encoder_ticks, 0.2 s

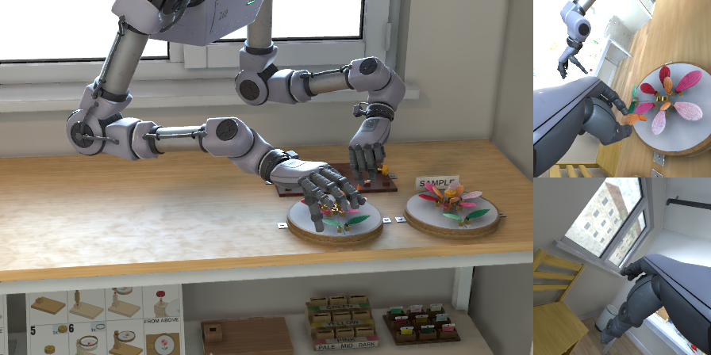R joints -32 2 134 137 28 -134, 406 -235 217, 67 -20 -71, 67 -25 70, 96, tips 15 -12 123, 26 105 124, 5 106 125, -16 106 122, -40 102 103. L joints -12 9 121 55 -96 -93, 331 162 114, 26 -19 -95, 24 96 -13, 8, tips 14 -30 124, 22 -61 125, 5 -45 63, -12 -43 56, -28 -40 51. Torso joints 617. Base. Camera 897 -1605 930, -38 83 -41, 90 43 2
1686,2075,3571,3608,2372,524,96,15,-12,123,26,105,124,5,106,125,-16,106,122,-40,102,103,1914,2145,3427,2678,954,990,8,14,-30,124,22,-61,125,5,-45,63,-12,-43,56,-28,-40,51,617,0,0,2048

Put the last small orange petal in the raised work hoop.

1685,2075,3571,3608,2372,524,96,15,-12,123,26,105,124,5,106,125,-16,106,122,-40,102,103,1907,2140,3419,2740,894,846,0,17,-41,121,21,-49,121,5,-45,63,-12,-43,56,-27,-40,51,617,0,0,2048
